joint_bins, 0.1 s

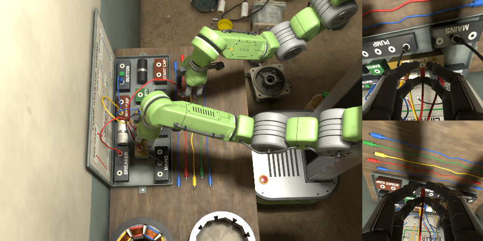R joints -20 1 29 97 121 145 36, 508 -49 136, 26 7 -96, -26 97 0, 13, tips 18 -14 147, 18 14 147, -18 9 146, -18 -9 147. L joints -11 18 34 56 143 114 53, 643 87 99, 25 -5 -97, 19 98 0, 13, tips 18 14 147, 18 -14 147, -18 -8 146, -18 9 145. Torso joints 757. Base. Camera 513 462 1274, 1 -33 -94, -100 2 -2

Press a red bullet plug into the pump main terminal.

128 128 128 128 128 128 128 26 128 128 128 128 128 128 128 128 128 128 128 128 128 129 127 127 129 127 128 26 128 128 128 128 128 128 128 128 128 128 128 128 128 128 128 128
